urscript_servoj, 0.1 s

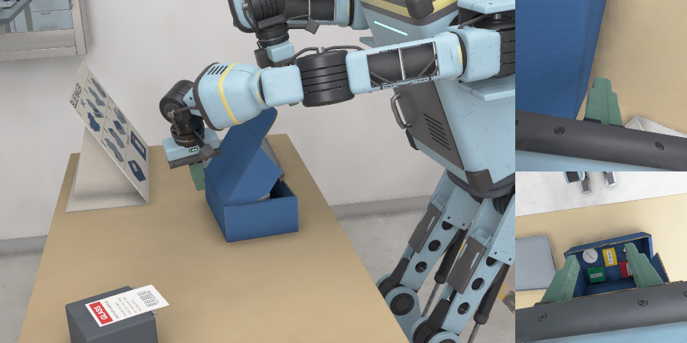R joints 115 13 -79 99 107 -101 90, 385 1 1067, -20 0 -98, 1 100 0, 60. L joints 108 3 -105 47 115 -73 -49, 590 -2 893, -14 -25 -96, 99 0 -15, 0. Torso joints 448. Base. Camera 809 1463 1487, -22 -91 -36, -97 25 -5
servoj([2.0072, 0.2238, -1.3812, 1.7239, 1.8686, -1.7713, 1.5626]) # right
rq_move(116) # right
servoj([1.8921, 0.0437, -1.8304, 0.8193, 2.0079, -1.2772, -0.8629]) # left
rq_move(255) # left
set_torso([0.448])
set_base([0.000, 0.000, 0.0000])

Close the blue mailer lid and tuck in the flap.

servoj([2.0206, 0.2194, -1.4047, 1.6662, 1.9121, -1.7688, 1.5151]) # right
servoj([1.8740, 0.0366, -1.8299, 0.7947, 2.0117, -1.2812, -0.8800]) # left
rq_move(248) # left
set_base([0.000, 0.000, 0.0002])
